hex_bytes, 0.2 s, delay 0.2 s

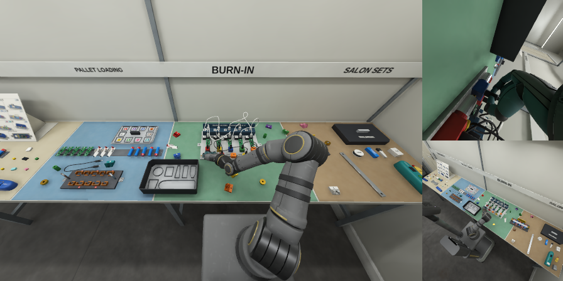R -8 656 500, -1 46 89, -100 -2 0, 0, tips 13 30 90, 15 48 92, 5 38 53. Base. Head 0 48. Camera 699, 0 74 67, 100 0 0

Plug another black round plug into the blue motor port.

7C47FE7F7800800800F897F17F1801800825803800800800800800800800800
